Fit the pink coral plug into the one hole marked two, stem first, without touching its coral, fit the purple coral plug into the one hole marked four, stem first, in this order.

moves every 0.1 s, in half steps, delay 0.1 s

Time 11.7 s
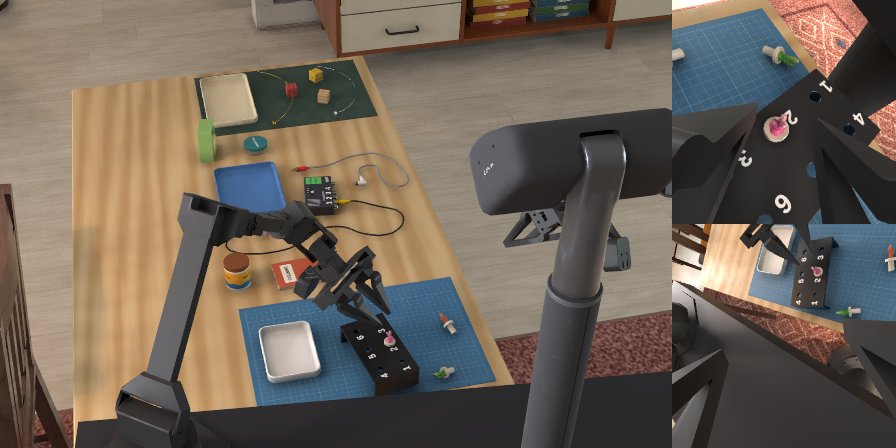C539 R562751539435575512558539572066 L514810560566566463450502413033

L488436599495440507500
L481434616492426510500
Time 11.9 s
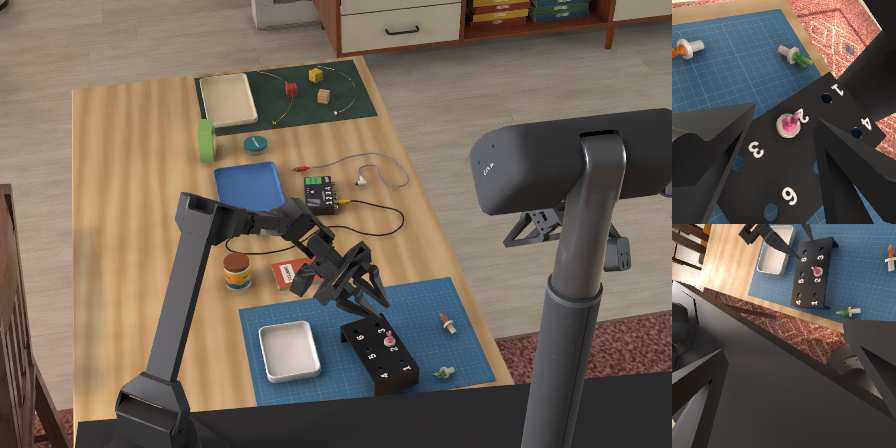C539 R562751539435575512558539572066 L513809563567566467457499410035

L477438627492420512500
L474458630489416515500
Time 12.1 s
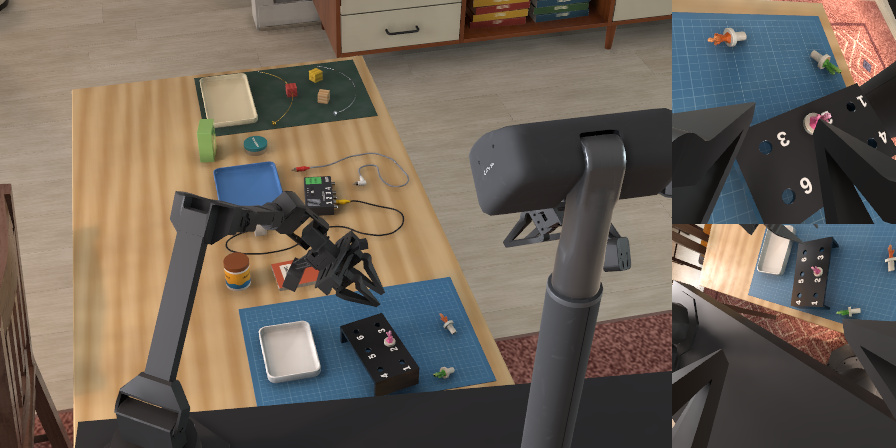C539 R562751539435575512558539572066 L511807572570569480480491402035

L471478628487416515500
L471484626487418515500
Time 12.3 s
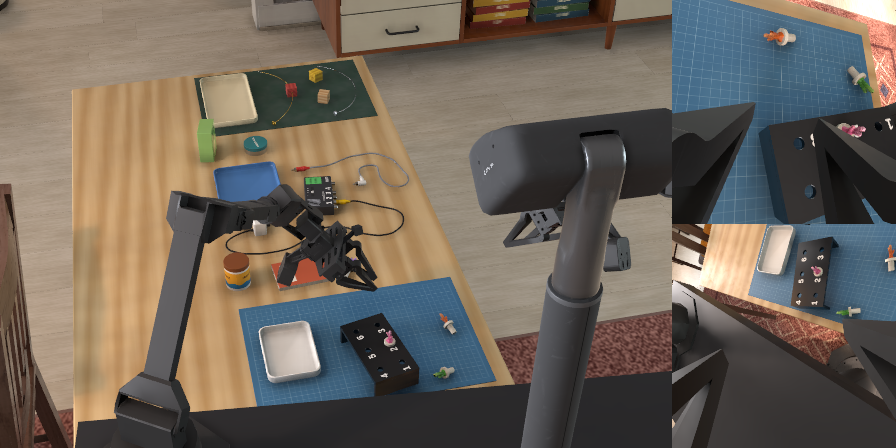C539 R562751539435575512558539572066 L509806581569572492504485401035

L469490625487418515500
L474494622487420517500
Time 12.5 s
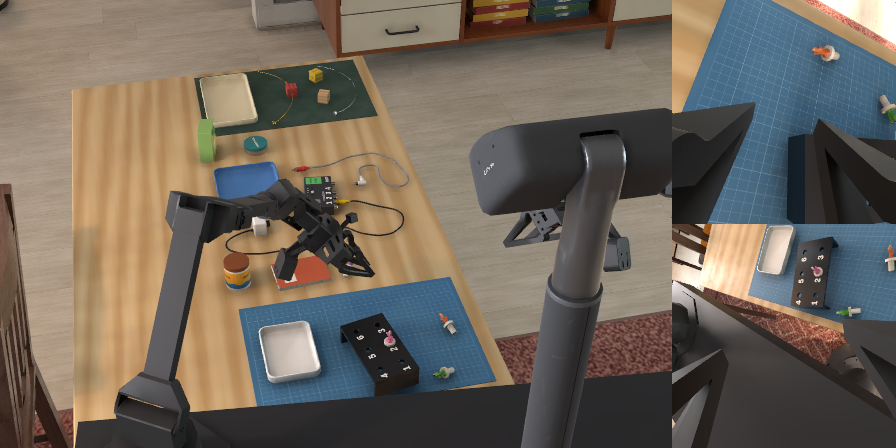C539 R562751539435575512558539572066 L507806590566575503528480406035

L480496621487420517500
L481500618489424517500
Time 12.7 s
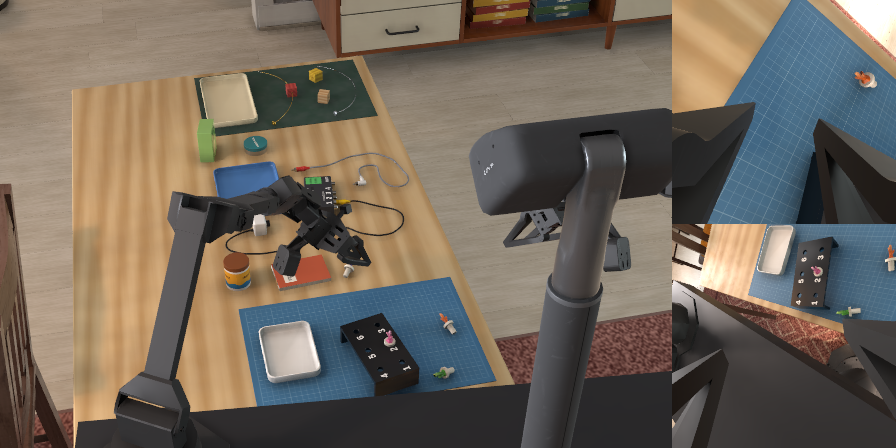C539 R562751539435575512558539572066 L505807596561578511544477413035

L484504611491428514500
L489510594493442514500
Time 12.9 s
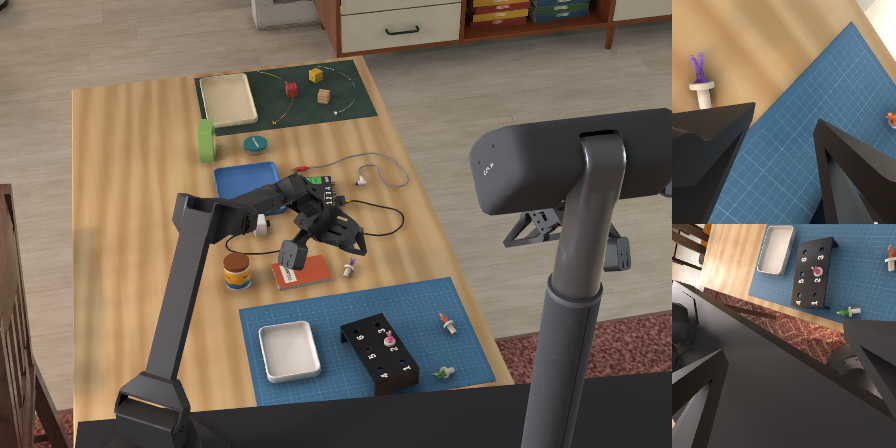C539 R562751539435575512558539572066 L502809607551583521568475431035

L495514575496456511500
L500510551499474506500
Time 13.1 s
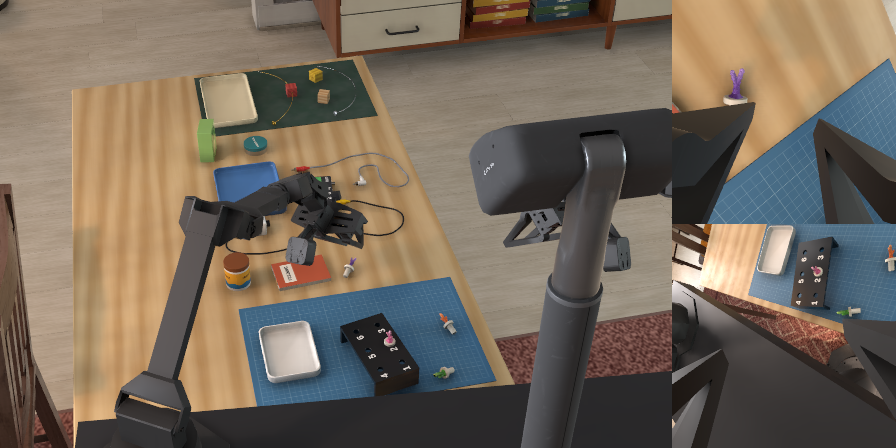C539 R562751539435575512558539572066 L501812614544586526580476445035

L505502534
L508492521
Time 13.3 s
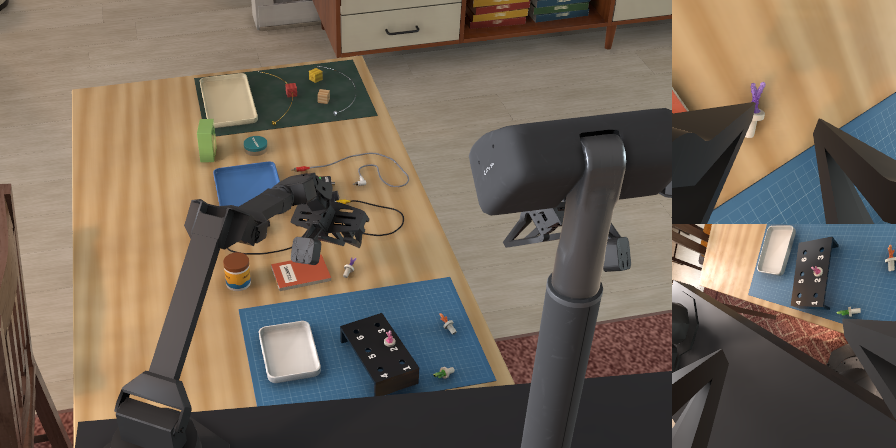C539 R562751539435575512558539572066 L500815617540588528585477452035

hold
hold
